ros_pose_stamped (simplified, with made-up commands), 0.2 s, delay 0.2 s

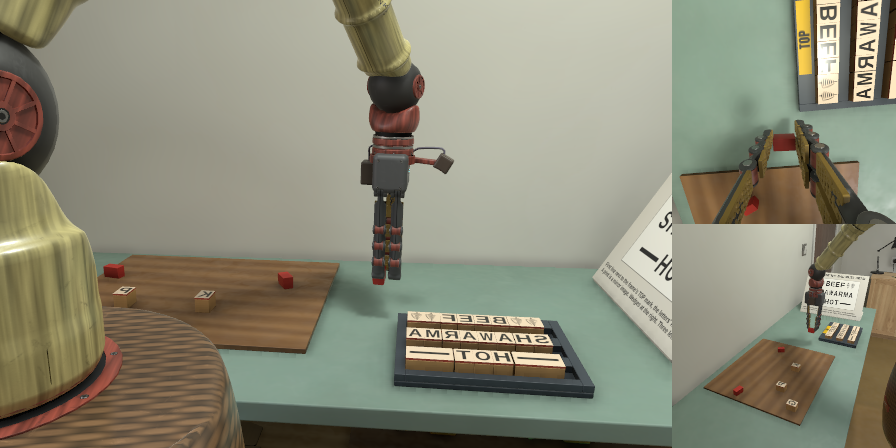R 503 -410 91, 0 2 -100, -95 31 1, 32. Base. Camera -392 -195 386, 96 -14 -25, -14 -99 0
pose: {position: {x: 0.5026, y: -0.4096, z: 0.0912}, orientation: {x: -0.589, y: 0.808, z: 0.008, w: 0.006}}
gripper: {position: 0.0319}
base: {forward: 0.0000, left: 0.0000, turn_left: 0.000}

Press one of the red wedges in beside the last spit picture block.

pose: {position: {x: 0.4325, y: -0.5197, z: 0.0902}, orientation: {x: -0.598, y: 0.802, z: 0.004, w: 0.003}}
gripper: {position: 0.0232}
base: {forward: 0.0002, left: 0.0001, turn_left: 0.000}
